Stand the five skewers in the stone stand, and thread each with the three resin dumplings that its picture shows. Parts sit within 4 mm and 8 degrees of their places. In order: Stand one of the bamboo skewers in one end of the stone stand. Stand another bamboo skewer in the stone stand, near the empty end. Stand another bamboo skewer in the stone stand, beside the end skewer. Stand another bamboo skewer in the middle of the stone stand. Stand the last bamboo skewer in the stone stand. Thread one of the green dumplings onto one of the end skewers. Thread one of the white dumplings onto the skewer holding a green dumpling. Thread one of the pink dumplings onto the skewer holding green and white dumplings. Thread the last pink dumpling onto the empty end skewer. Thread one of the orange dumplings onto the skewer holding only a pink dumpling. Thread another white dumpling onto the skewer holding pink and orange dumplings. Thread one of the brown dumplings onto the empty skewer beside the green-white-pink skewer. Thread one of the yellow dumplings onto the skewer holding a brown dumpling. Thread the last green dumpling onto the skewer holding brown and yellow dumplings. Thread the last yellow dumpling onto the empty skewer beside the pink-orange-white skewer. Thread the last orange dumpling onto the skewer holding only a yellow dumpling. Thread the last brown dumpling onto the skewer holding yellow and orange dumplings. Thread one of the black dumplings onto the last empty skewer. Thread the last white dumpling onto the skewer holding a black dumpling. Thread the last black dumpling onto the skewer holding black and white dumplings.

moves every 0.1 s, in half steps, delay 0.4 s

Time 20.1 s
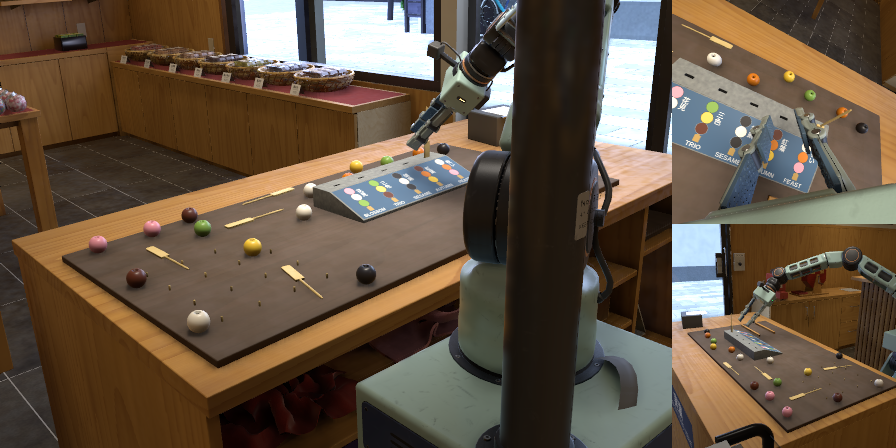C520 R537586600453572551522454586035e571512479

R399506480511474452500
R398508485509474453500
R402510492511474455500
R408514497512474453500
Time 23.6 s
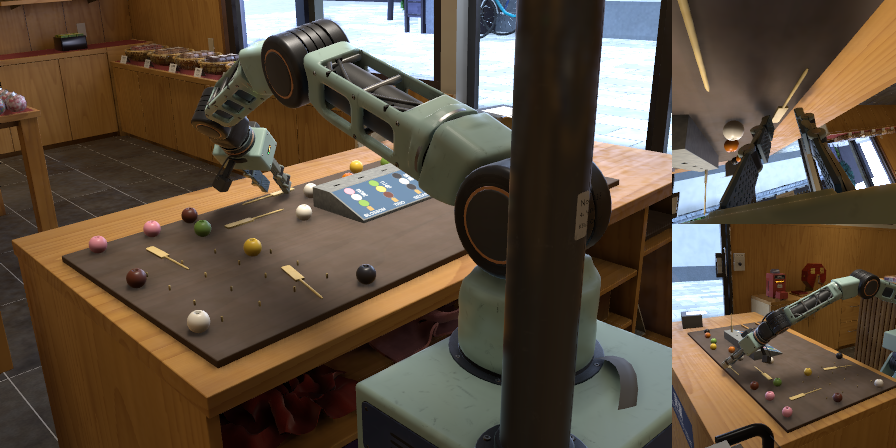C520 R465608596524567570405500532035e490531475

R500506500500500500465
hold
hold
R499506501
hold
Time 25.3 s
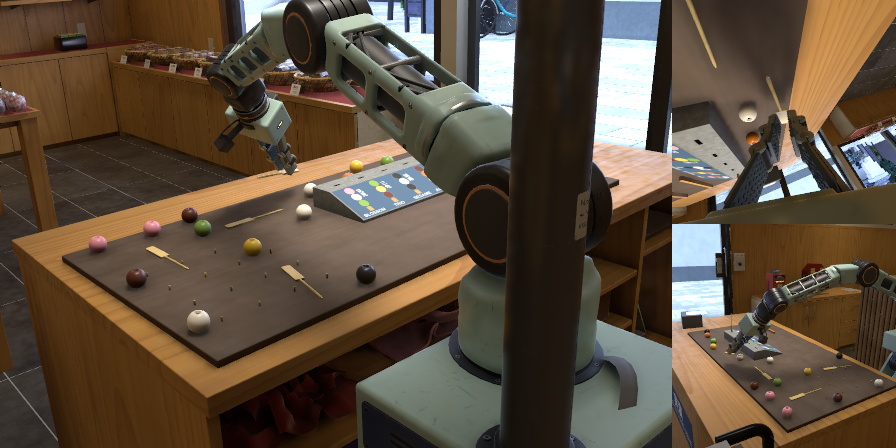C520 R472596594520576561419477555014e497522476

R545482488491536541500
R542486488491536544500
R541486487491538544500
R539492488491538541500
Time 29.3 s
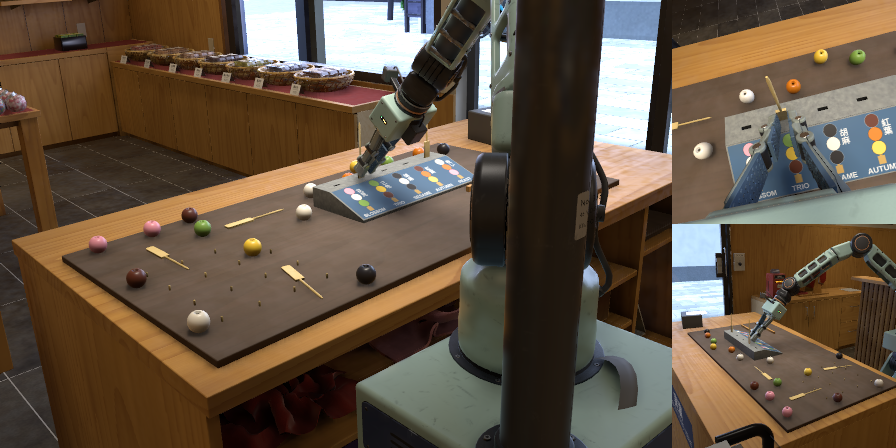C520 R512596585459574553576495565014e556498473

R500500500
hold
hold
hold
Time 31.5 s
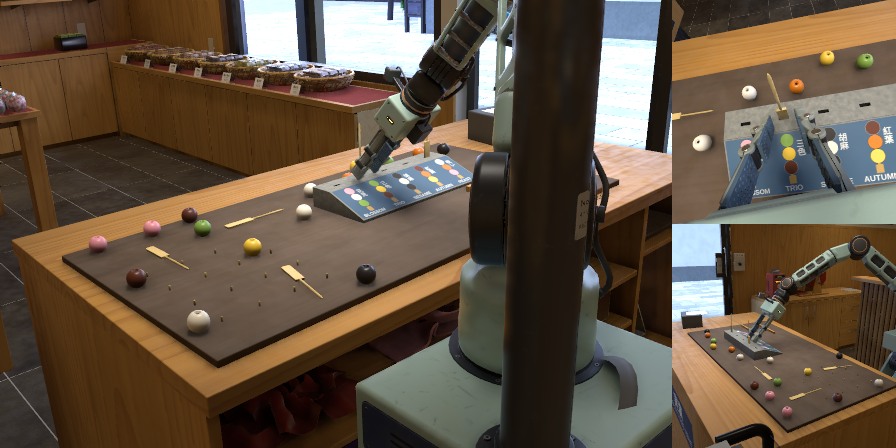C520 R512596585455574550570495571035e559501475

R486458434497476497500
R465488427496470496500
R438512426496462493500
R424526432496456493500
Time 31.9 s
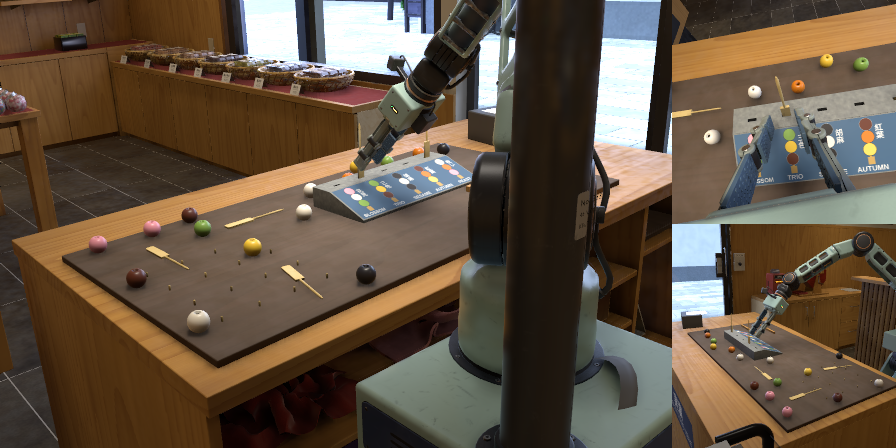C520 R514590581454574548568495573035e560496470

R411532445494452492500
R403530459494450492500
R396524478494452492500
R395522493493456493500
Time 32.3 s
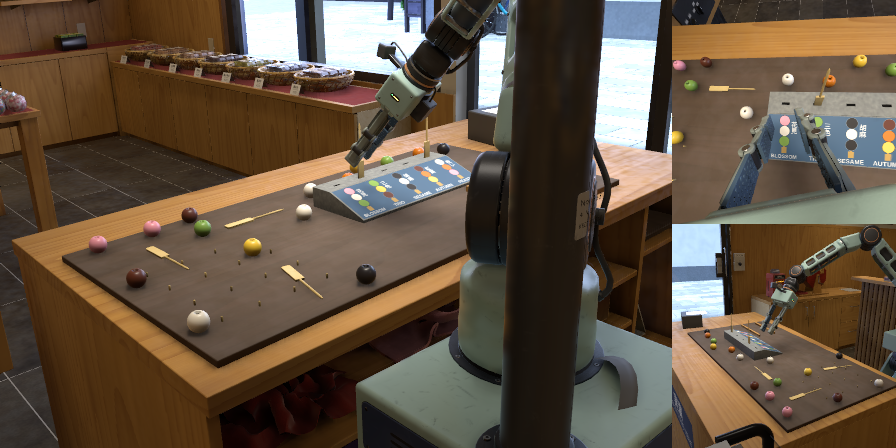C520 R507585566447577536550494586035e561490464

R395522504494460494500
R397524512497466494500
R404526516499470496500
R414526517499474496500
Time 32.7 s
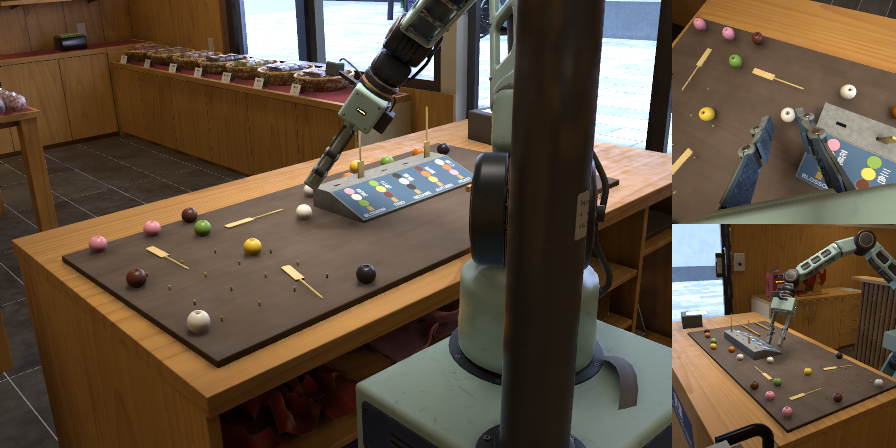C520 R486591557443581513516495599035e554497473

R439526514500480497500
R468520508500486500500
R490508504
R497502503
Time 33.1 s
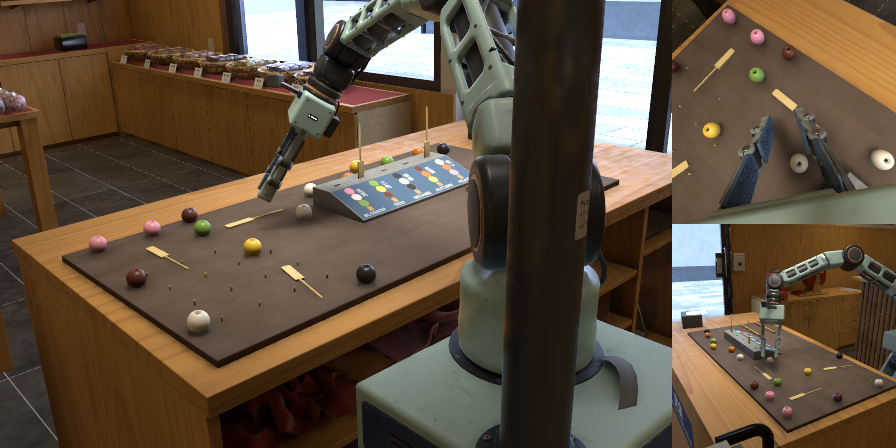C520 R464597558446584494488499599035e538514485

hold
hold
hold
hold
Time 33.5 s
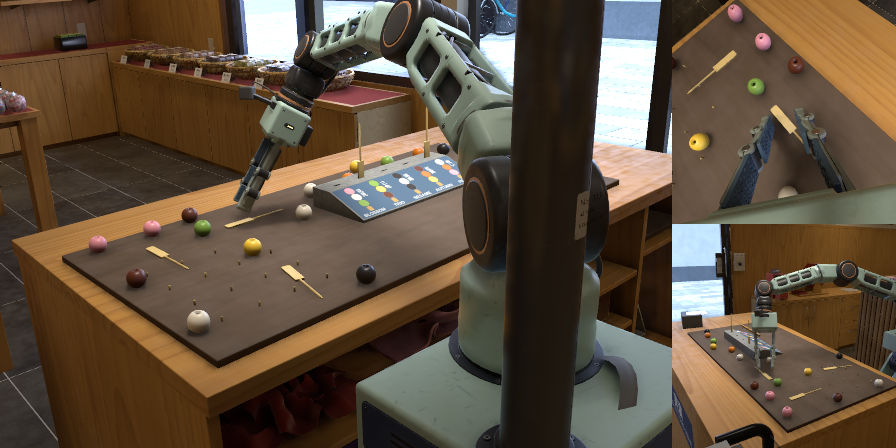C520 R456601560448585487477501597035e528527490

R499498501
hold
R500498500
hold
hold
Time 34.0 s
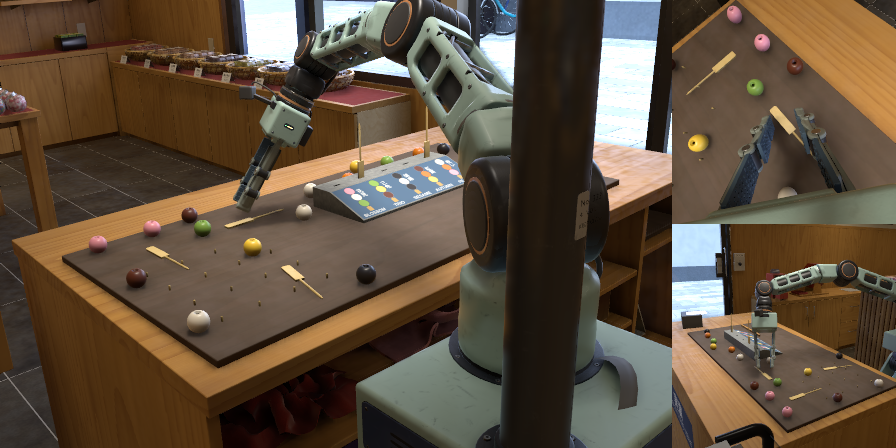C520 R456601560448585488477500597035e528526490

hold
R500502500
R500508503
R500512503
R500512503
R500512500
R500512500
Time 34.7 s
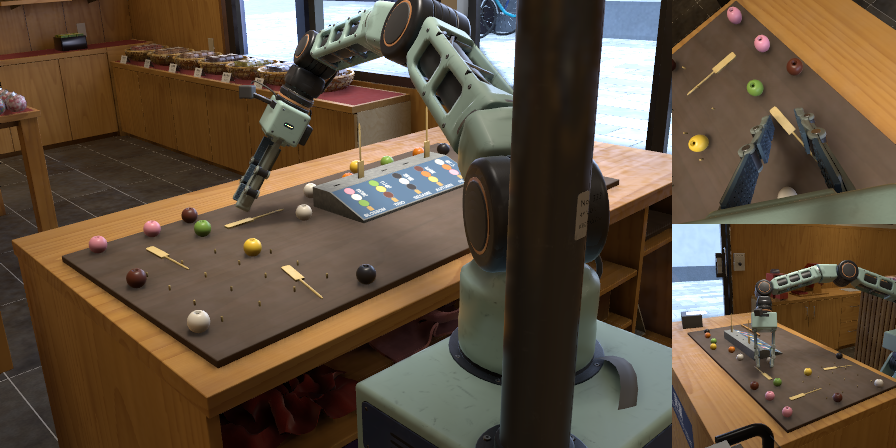C520 R455601560448585488477500597035e528526490

R500512500
R501510501
R501512501
R500512500
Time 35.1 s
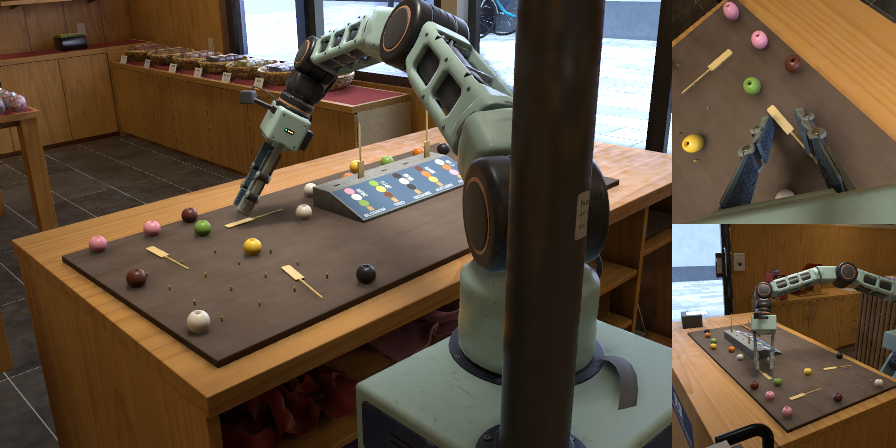C520 R455604561448585488477500597035e528528491

R500512500
R500510500
R500508500
R500508500
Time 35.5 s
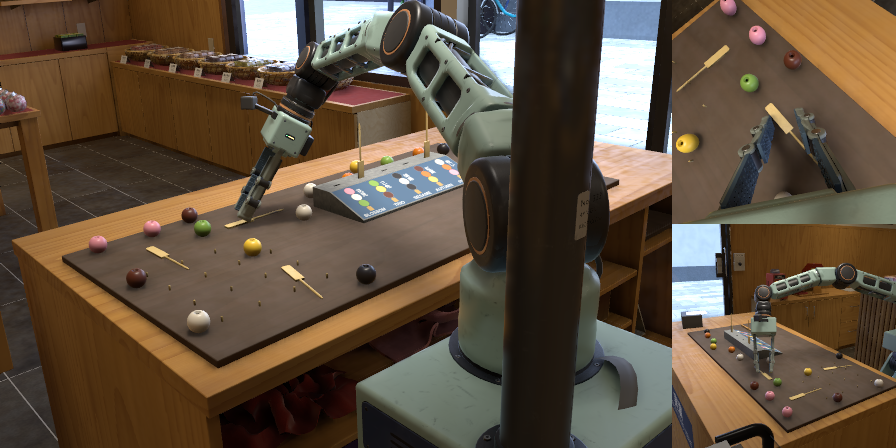C520 R456606561448585488477500597035e528529491

R500500500
hold
hold
hold
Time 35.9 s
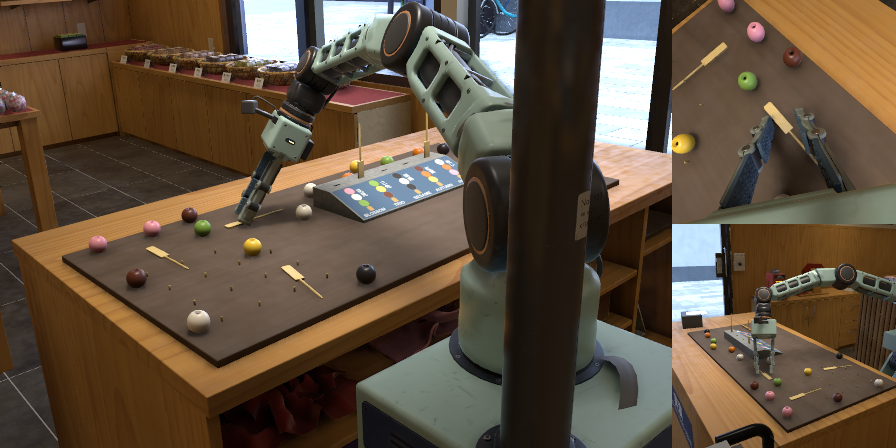C520 R456608561448584488477500597035e528530491

hold
hold
R500500500500500500465
hold
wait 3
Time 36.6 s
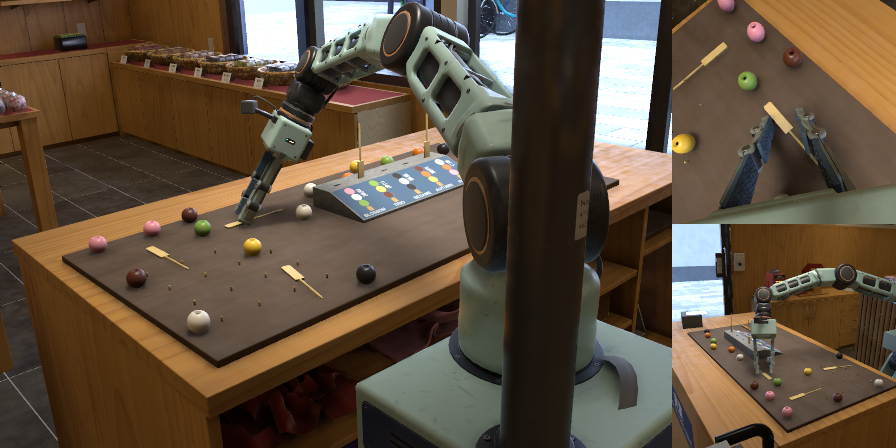C520 R456608561448585488477500597035e528530491

hold
hold
hold
R500496500500502500500
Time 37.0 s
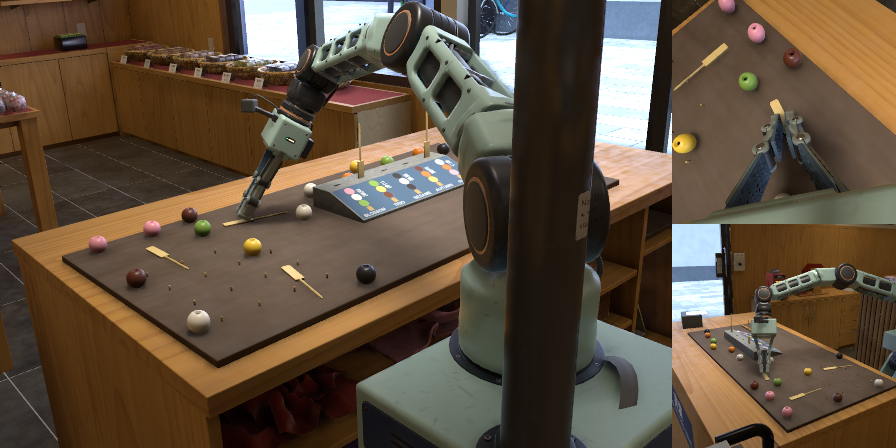C520 R456607561448585488477500597000e528530491

R500484500499504499500
R507474501493516502500
R518470501486530503500
R524476501486532503500
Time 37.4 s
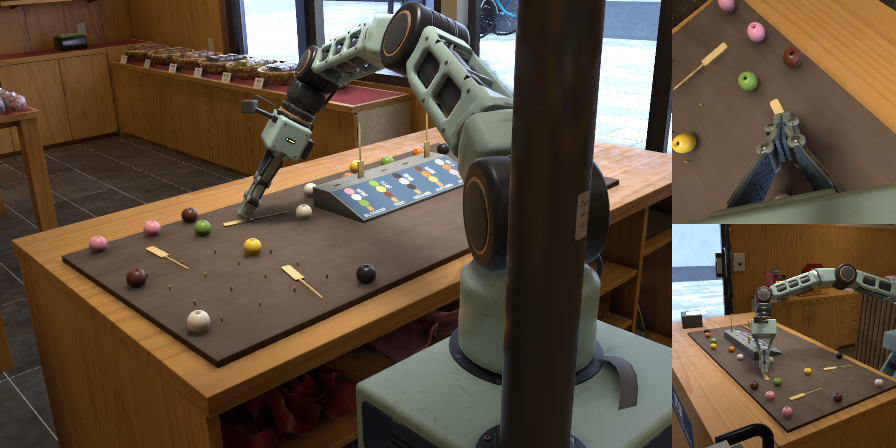C520 R456607561448585488478500597000e528530491

hold
R503498500497504500500
hold
R500500500
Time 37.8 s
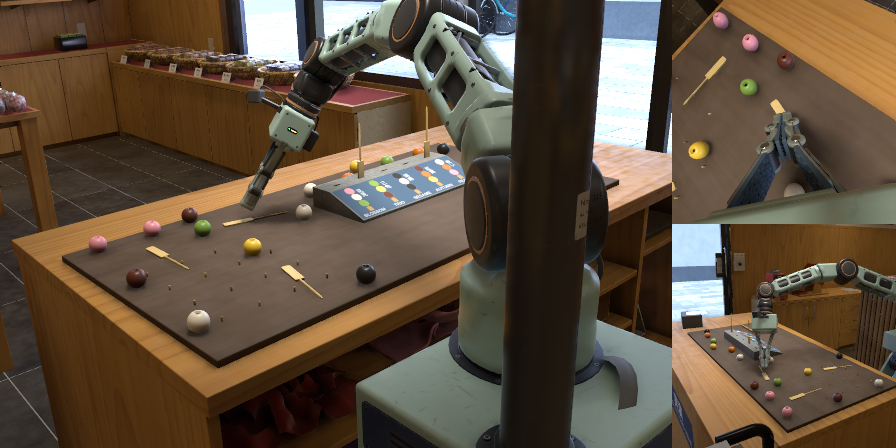C520 R458602561445583491493507600000e531525490

R500500500500500500531
R500492500
R499480499501496499500
R492482500507486498500
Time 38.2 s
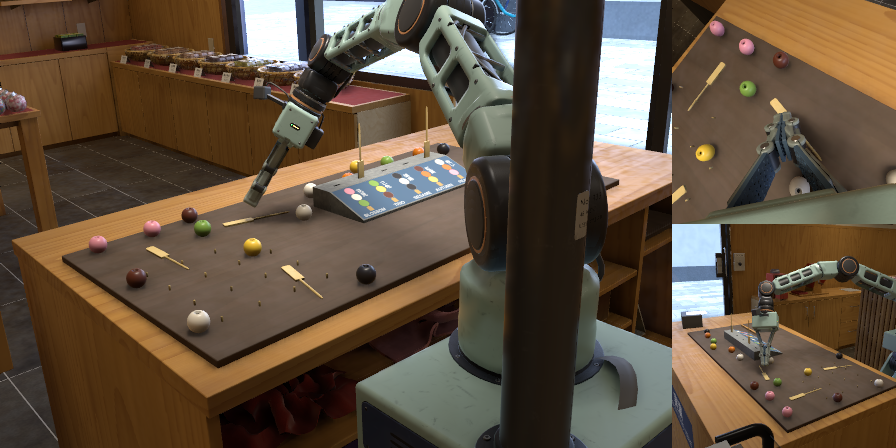C520 R459601561445583491497509600000e533522489

R483498500510476498500
R482512499510476498500
R486516500510480498500
R493510499507488498500
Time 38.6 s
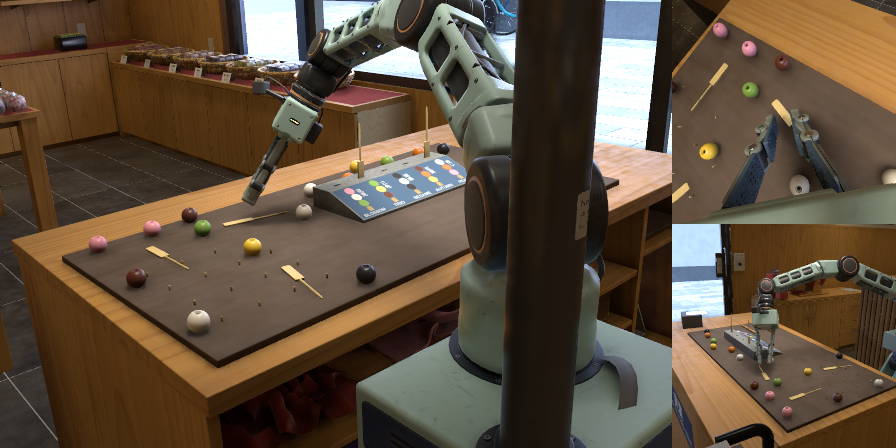C520 R459599561445583491495508600029e532522489

hold
R500500500
hold
hold
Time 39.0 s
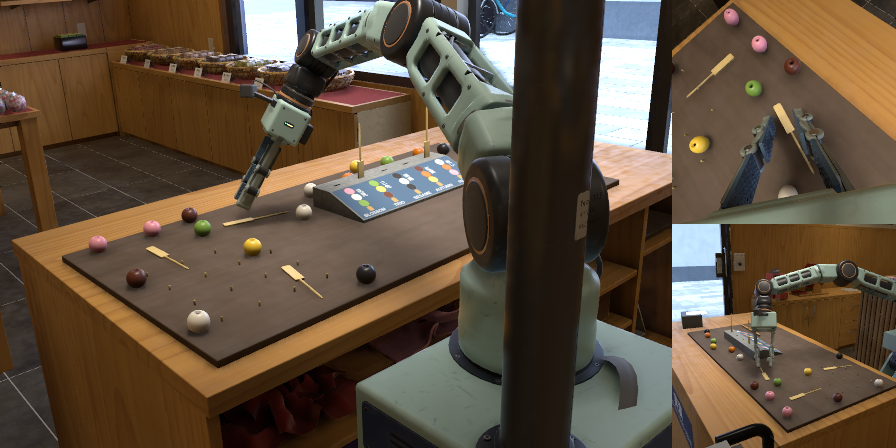C520 R456601561448585488479501598031e528526490

hold
R500508500
R499516501500498500500
R499522501
R500522500
R500518500
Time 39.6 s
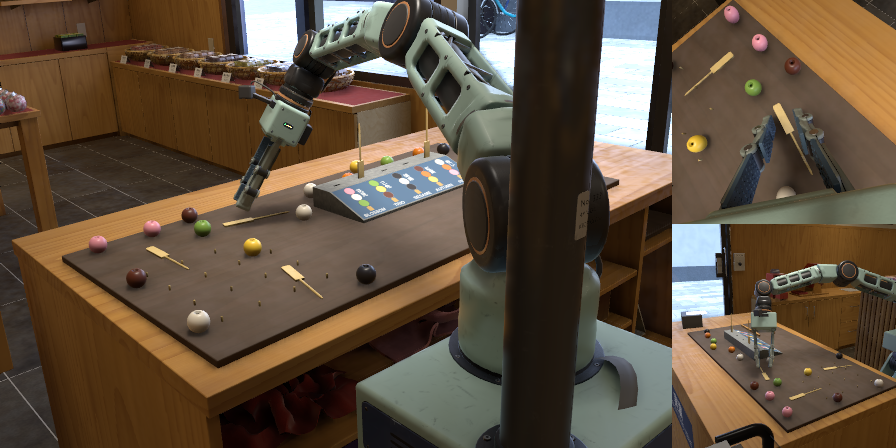C520 R456601561449585489478500598031e528527490

R500516500
R500514500
R500510500
hold
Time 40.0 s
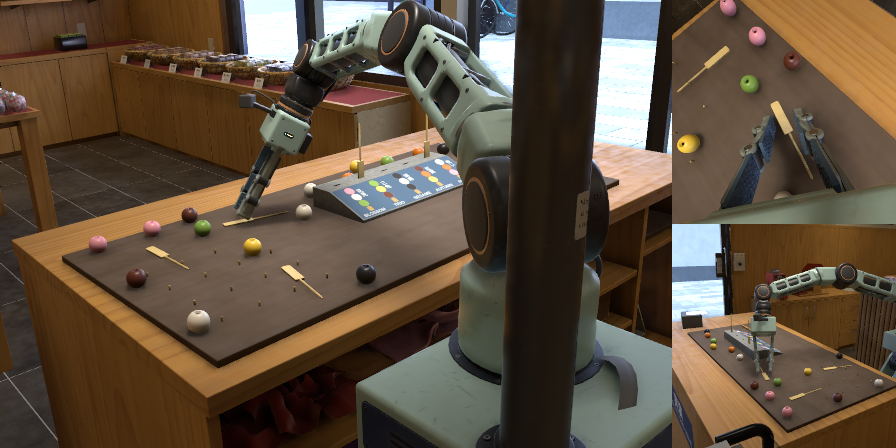C520 R455606561449585488477500597031e527529491

hold
R500502500500500500490
R500502500500500500490
R500502500500500500470
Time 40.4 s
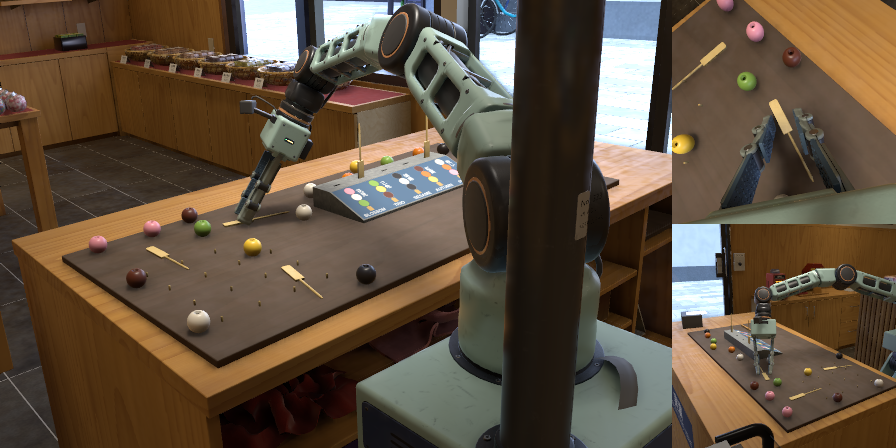C520 R455608561449585488477500597031e527530491

hold
hold
hold
hold
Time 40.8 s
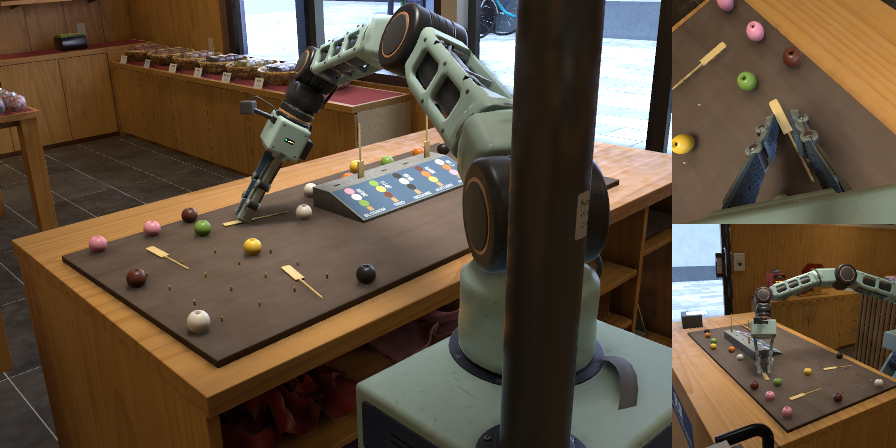C520 R455608561448585488477500597021e527530491

hold
hold
hold
R499494501499502501500
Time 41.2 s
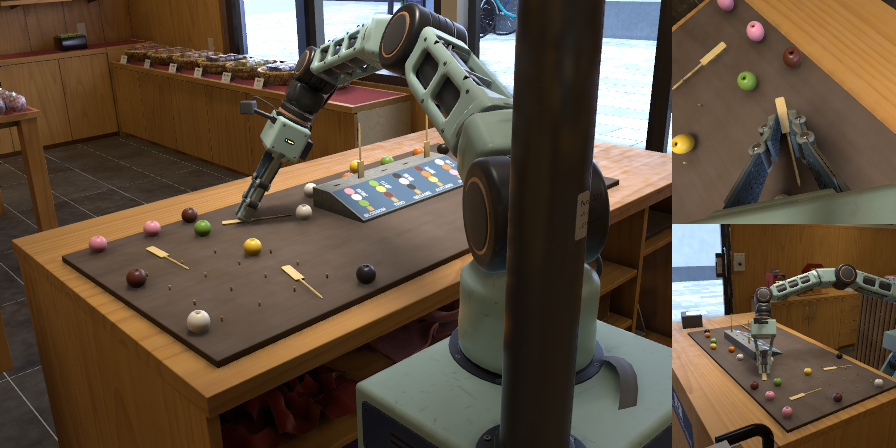C520 R455608561449585488477500597014e528530491

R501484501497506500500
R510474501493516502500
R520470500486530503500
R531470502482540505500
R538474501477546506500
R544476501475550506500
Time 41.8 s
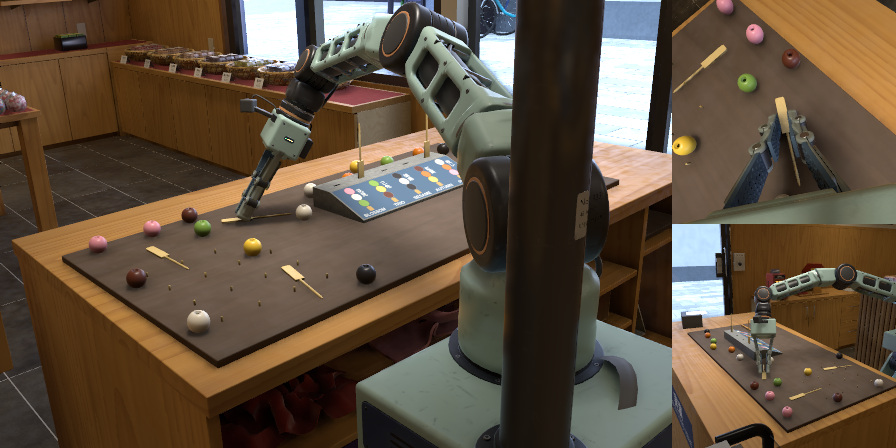C520 R456606561448585488481501598014e529527491

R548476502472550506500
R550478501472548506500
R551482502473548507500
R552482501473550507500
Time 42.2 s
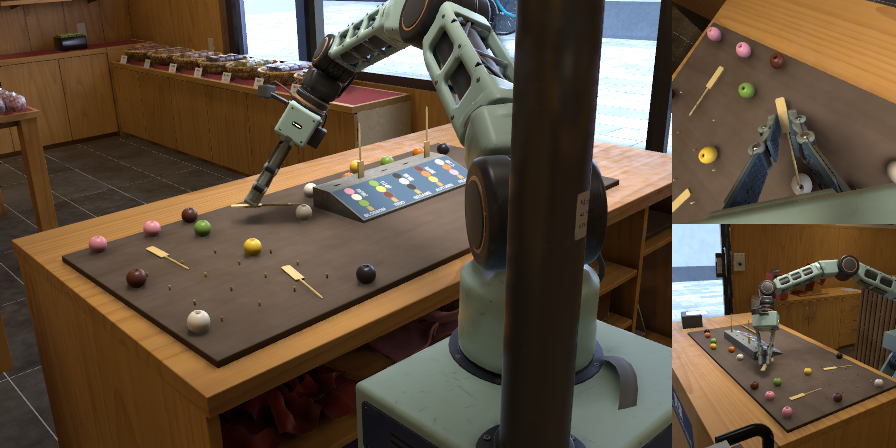C520 R463600561442581494512516598015e538517487

R551482502472548509500
R550484501472548509500
R550486501470548510500
R550486501470548510500
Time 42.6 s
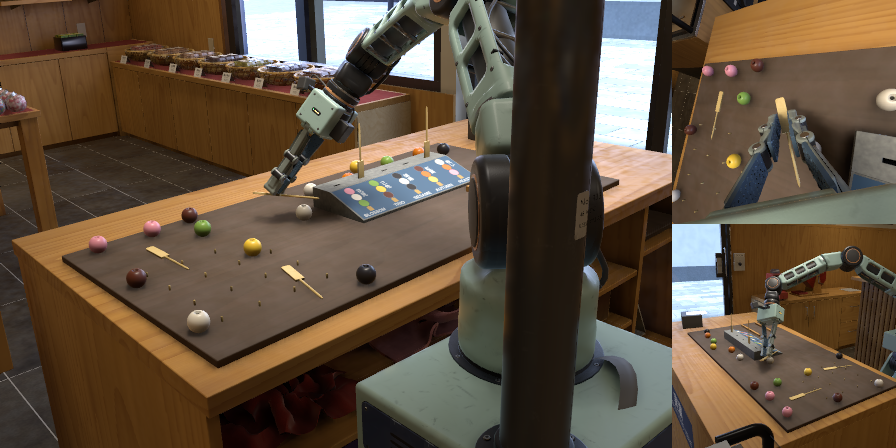C520 R472595562437578499541534584014e545511484

R550486503472546512500
R548486502471546513500
R548488499469546515500
R547490501471544513500
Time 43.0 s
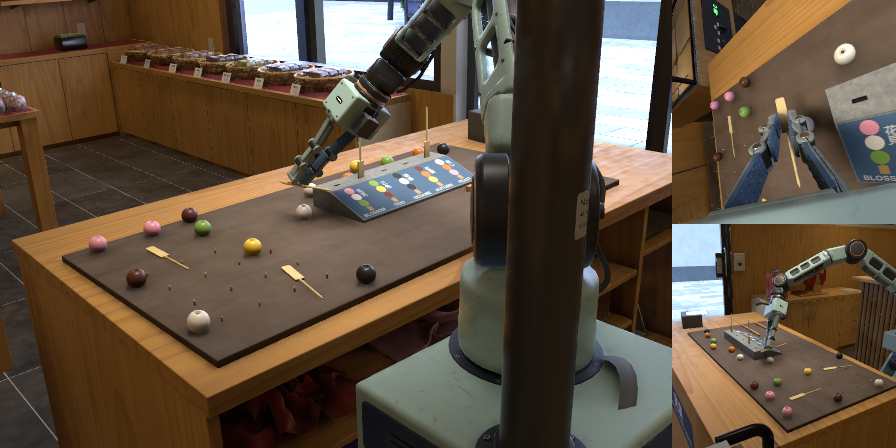C520 R483592562433573508565554554014e552504479

R547490504471546516500
R544490506471546516500
R544492509471544516500
R541494512469544517500
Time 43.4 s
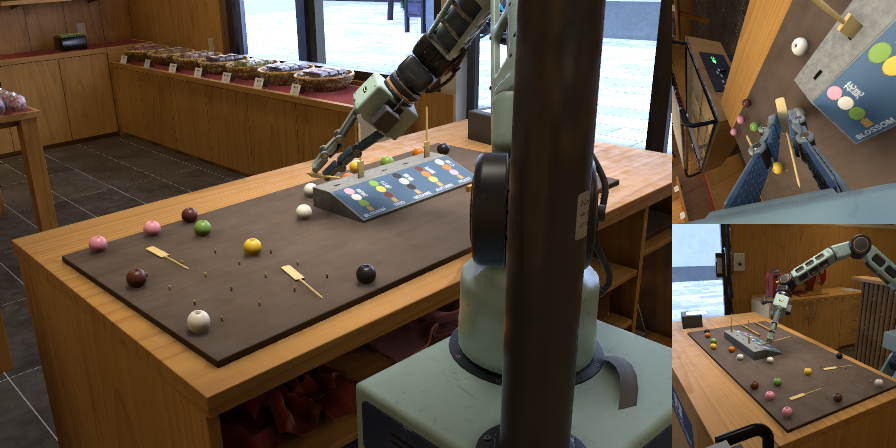C520 R494589562430569516571568516014e557499474

R540496516469544520500
R540494522469544520500
R540496528471544519500
R537496533472544520500
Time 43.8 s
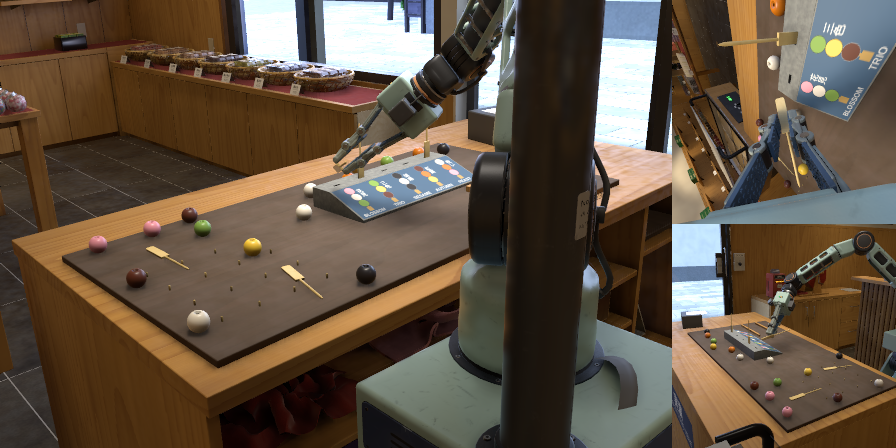C520 R504587563429565525561576476014e561496470

R535498539472544523500
R536498546472542523500
R536498552471542524500
R535498553472542526500
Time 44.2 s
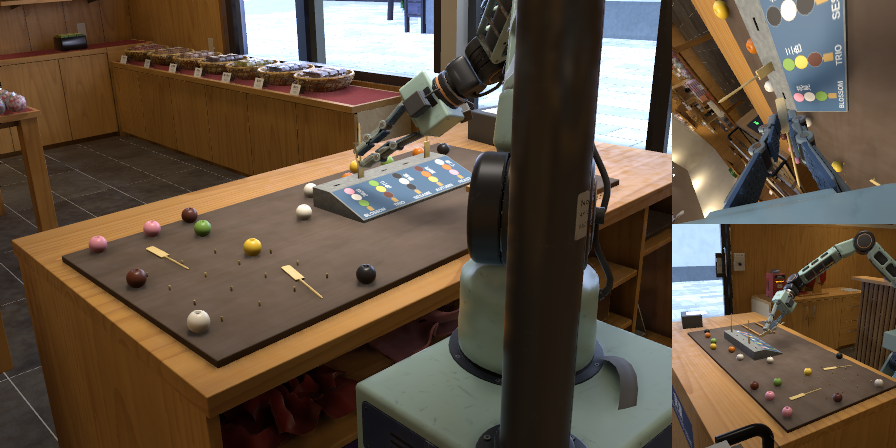C520 R513586568429562534535573442014e563496469

R535498556472544526500
R535500559474542524500
R533502560474542527500
R532504562474542530500
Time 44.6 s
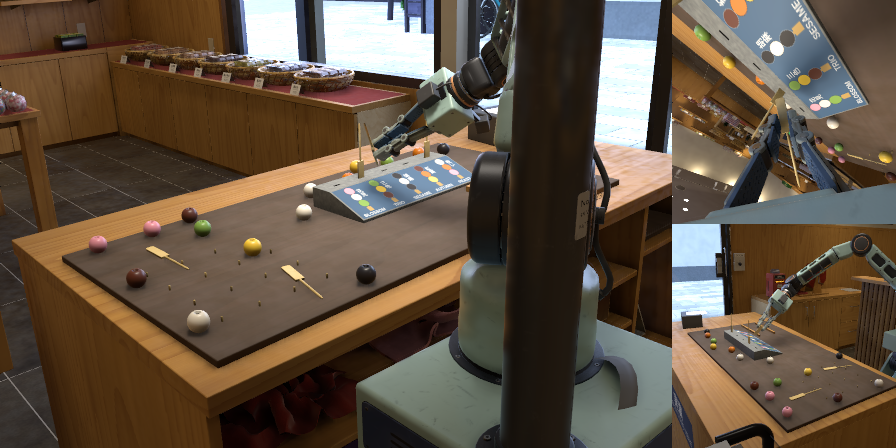C520 R521585578431558543501561420014e564499472

R531504560474542530500
R529508556475540529500
R523512551476538527500
R518514539482534524500
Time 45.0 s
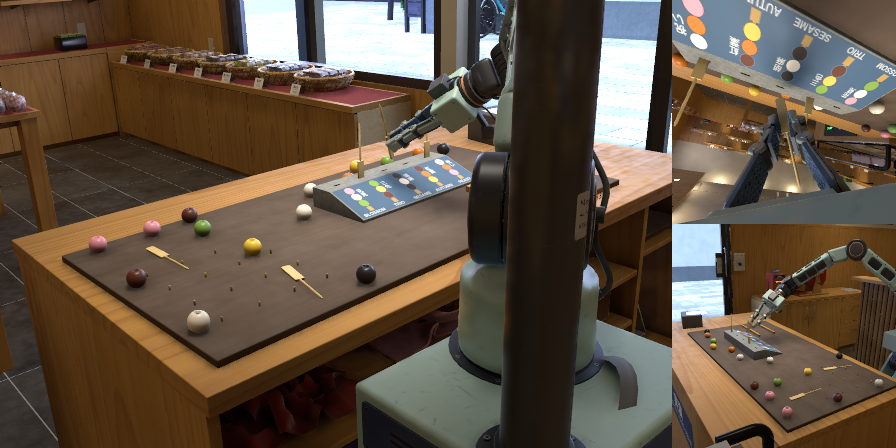C520 R528585590435555553464539415014e564505476

R512514522488524519500
R507510510492514511500
hold
R500500500500502500500
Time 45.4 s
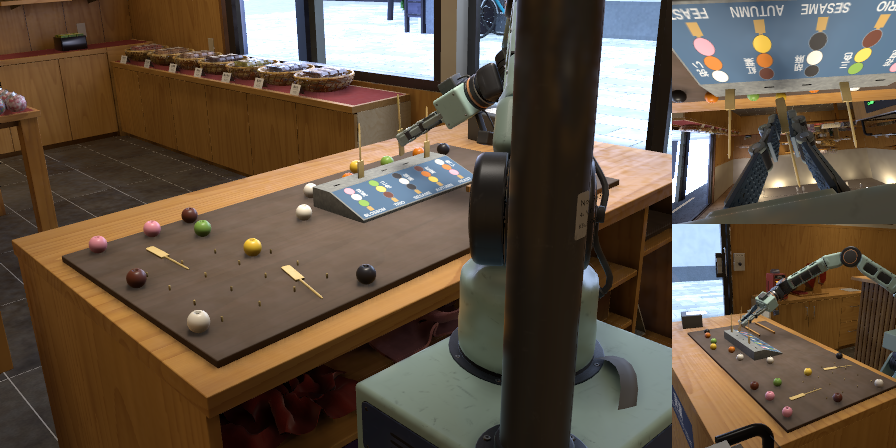C520 R535588604441552561432508427014e563513482

hold
R500500500
R500502500497500497500
R501506499490500493500
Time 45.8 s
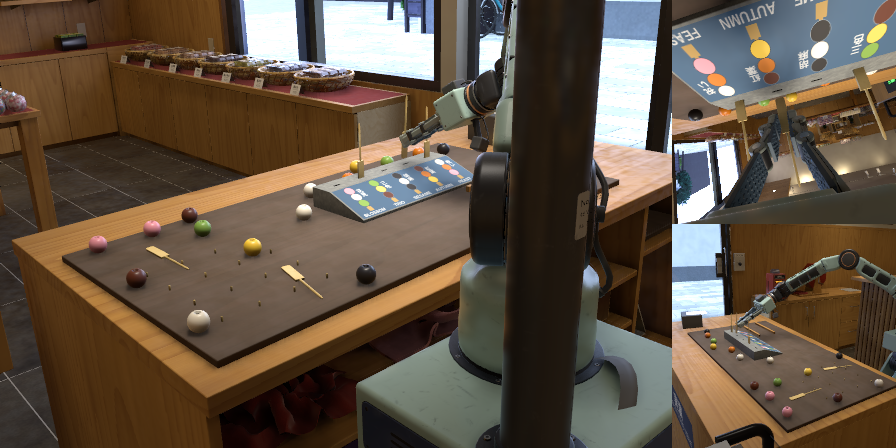C520 R536589606443551564425500433014e564514483

R501508499490500493500
R500508500
R500510500
R499508501
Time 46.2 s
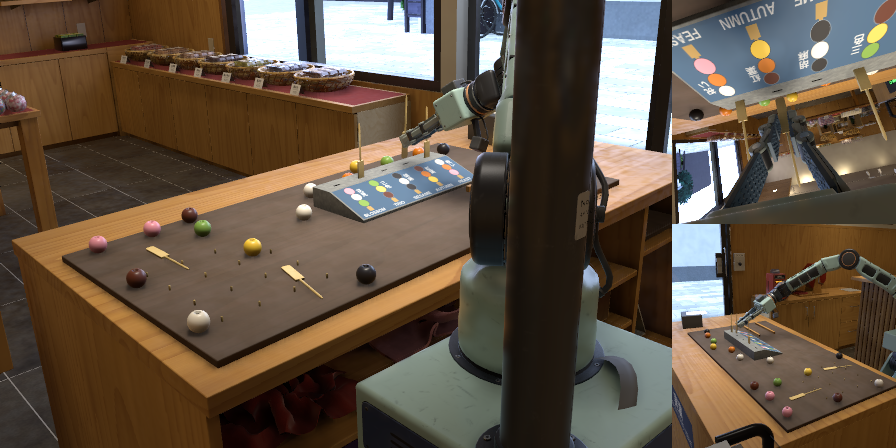C520 R536590606443552564425500434014e563514483

R499510501
R500510500
R500512500
R500512500
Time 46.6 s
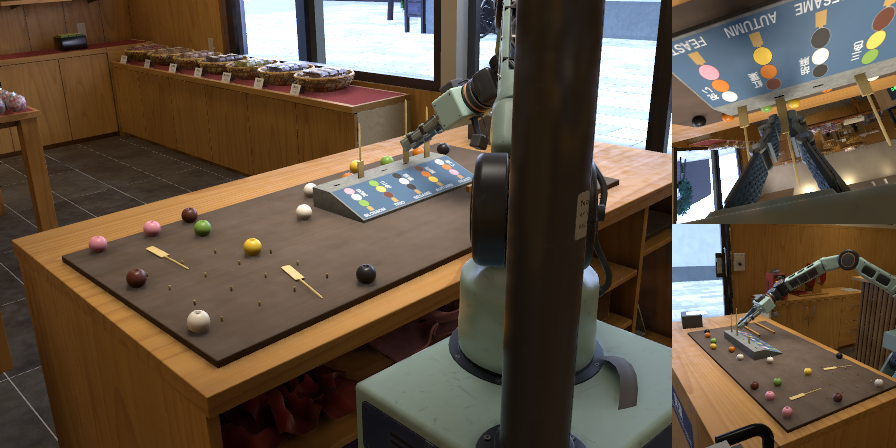C520 R536591606445556562425499434014e561514484

R500512500
R500512500
R500510500
R500508500
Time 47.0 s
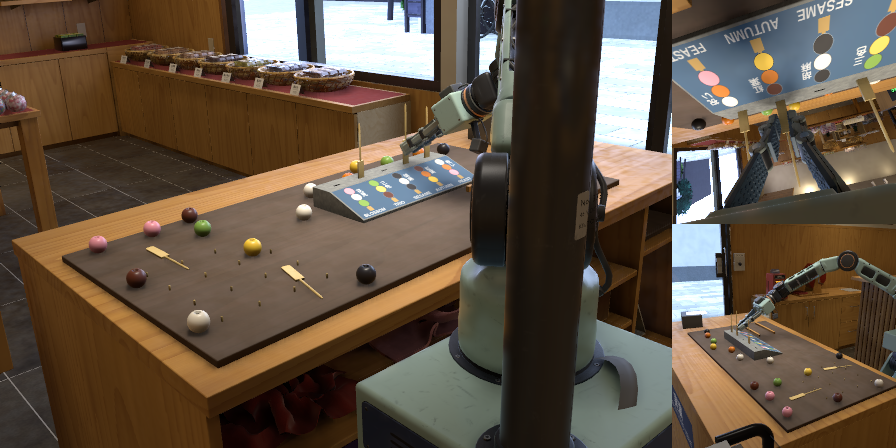C520 R536594606445556562425499434014e561515484

R501508499
R501508499
R500506500
R500506500
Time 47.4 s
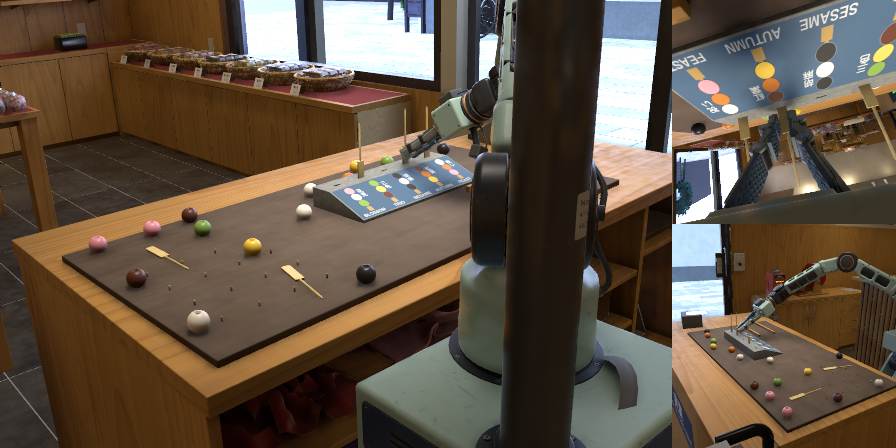C520 R536596606445556562425499434014e562517485

R500508500
R500510500
R500502500
hold
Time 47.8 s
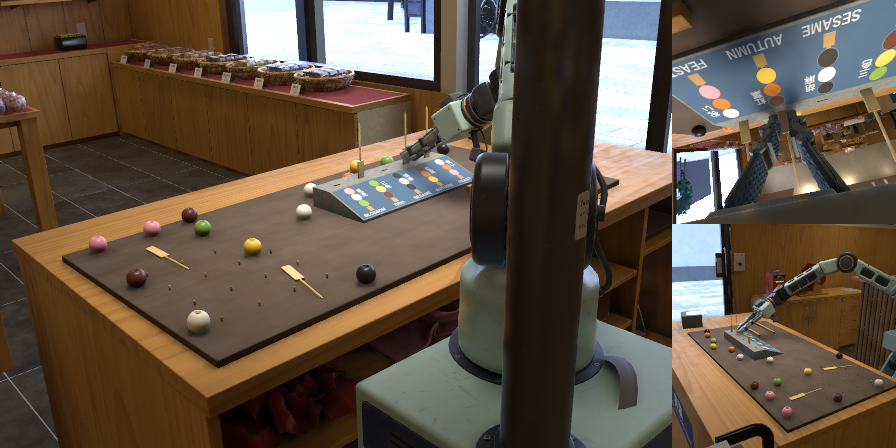C520 R536597606445556562425499434014e562517485

hold
hold
hold
hold
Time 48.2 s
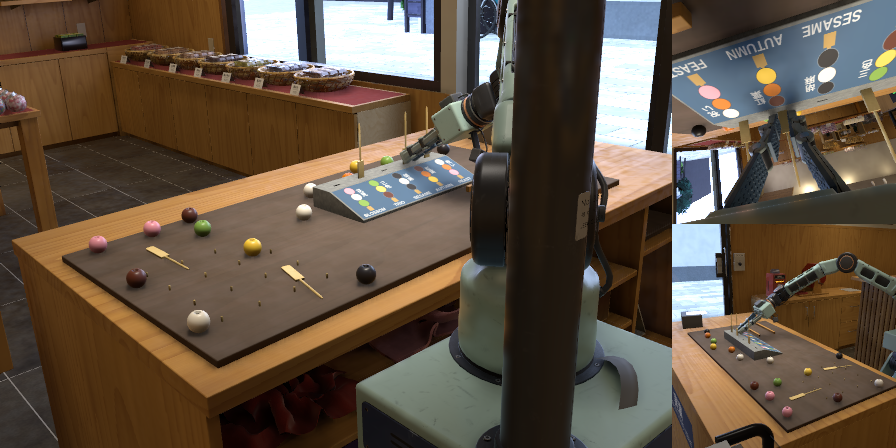C520 R536597606445556562425500434014e562517485

R500500503499490499500
R501500504499480499500
R501500504500484500500
hold
hold
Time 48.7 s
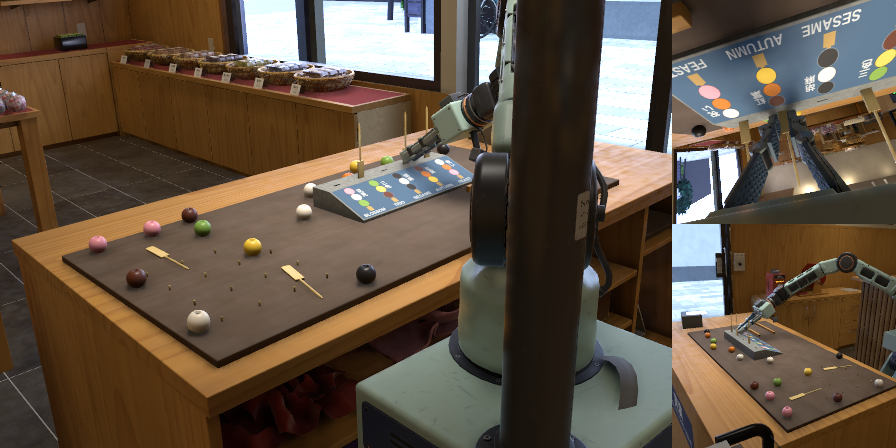C520 R536597606445556561426500433014e562517485

R500500500500500500513
hold
hold
hold
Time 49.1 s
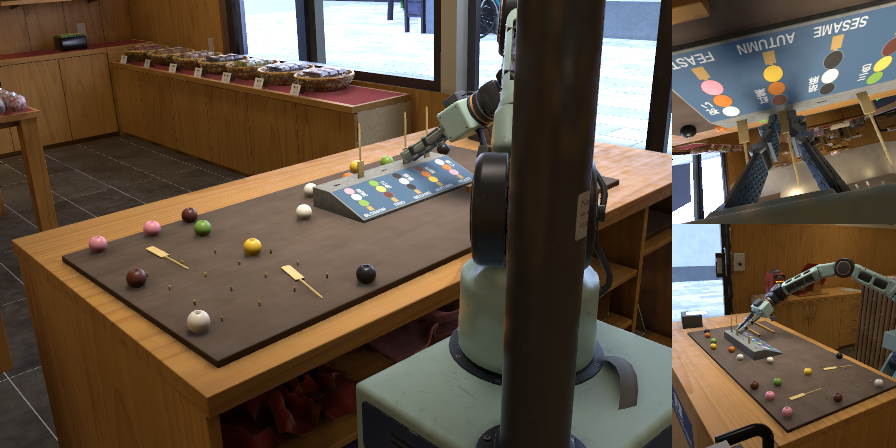C520 R537597606439557556432499427014e563523487

R501498499
R507486490501498499500
R512470479503494497500
R512458459507484490500
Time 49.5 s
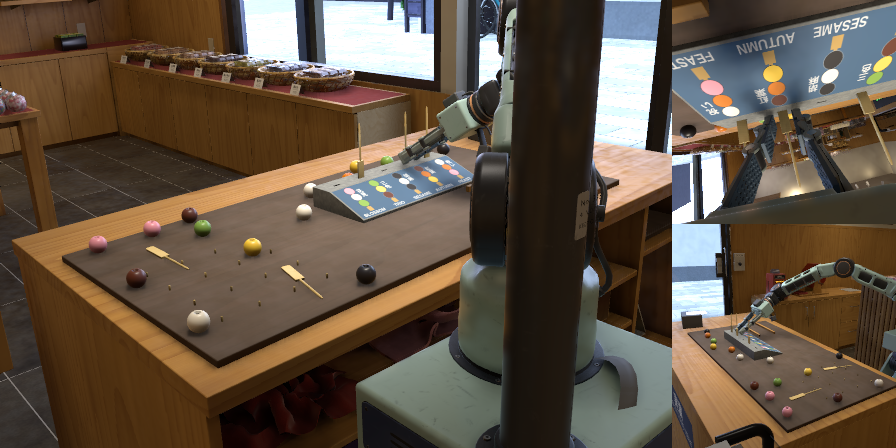C520 R537597606439557556432499427027e563523487

R506458439511470483500
R493470424515460479500
R480486417518454476500
R468498416519452474500
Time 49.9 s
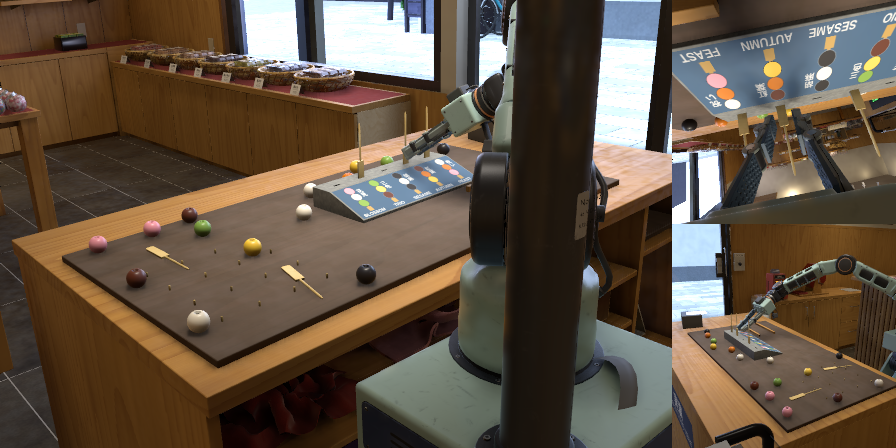C520 R539593603439557555435502424027e564520486

R463506417519452474500
R459510416518450473500
R455512417518450473500
R452512417518450473500
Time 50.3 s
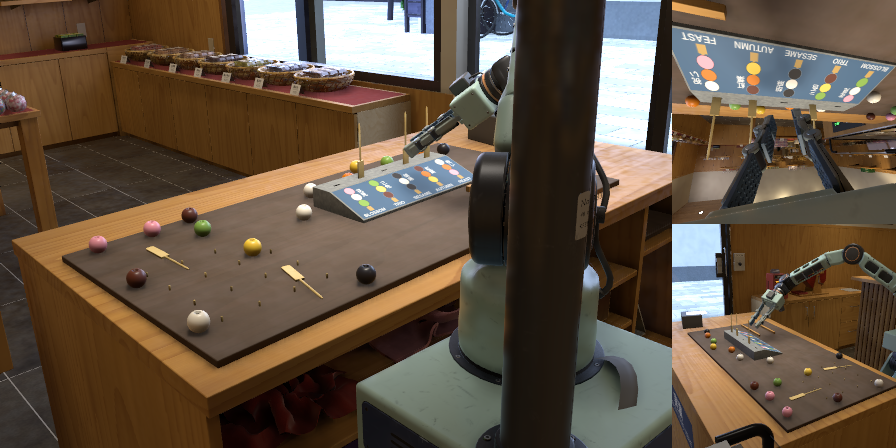C520 R536588586434561544461522410027e565508479

R454512422518452473500
R452510420518450473500
R451508419519450474500
R449508417519452474500
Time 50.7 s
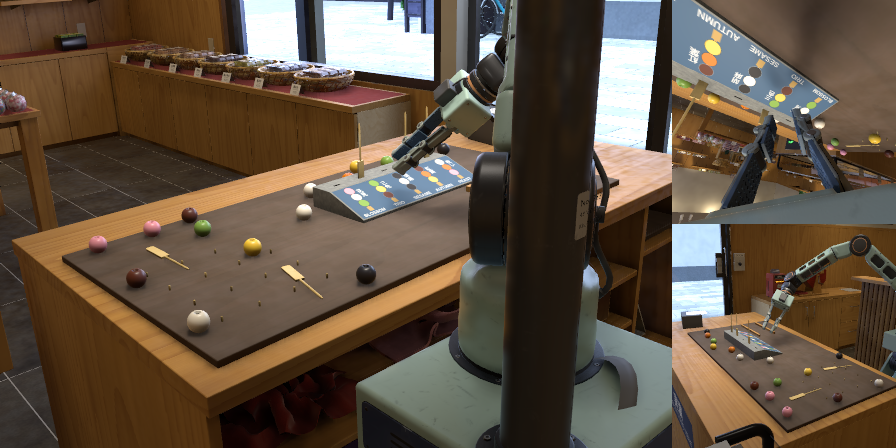C520 R527590568434569529501540408027e562499472

R452508420517454474500
R451508422517452474500
R449506423517452474500
R451506424518454473500
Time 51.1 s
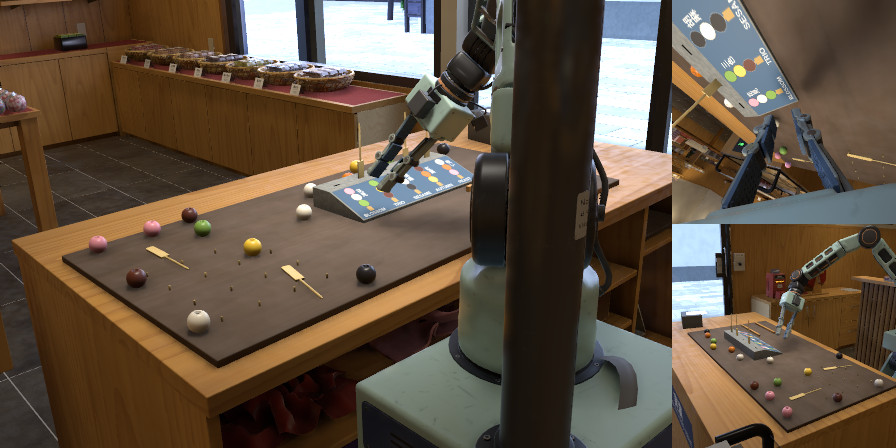C520 R517592551441579518542549423027e556490465

R452508426518454473500
R451508424518452473500
R449510426519452474500
R451510427518454476500
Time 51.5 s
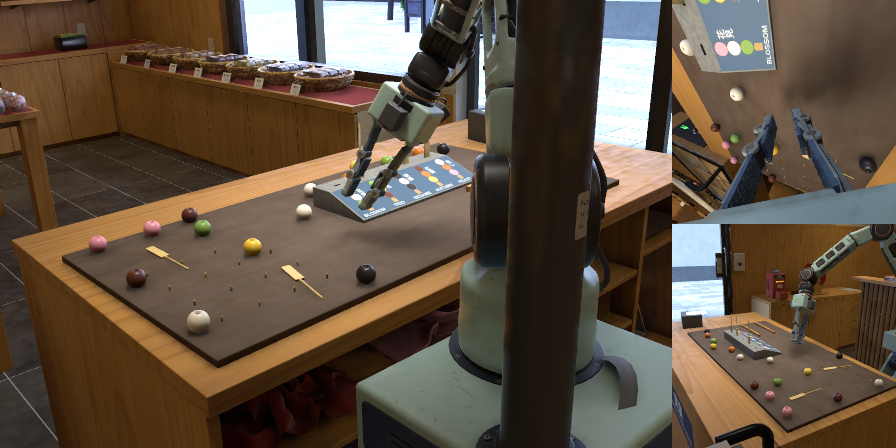C520 R505593533452587510574546451027e548482456

R454512430517454474500
R454514433518454473500
R454514436519454474500
R461516443518456476500
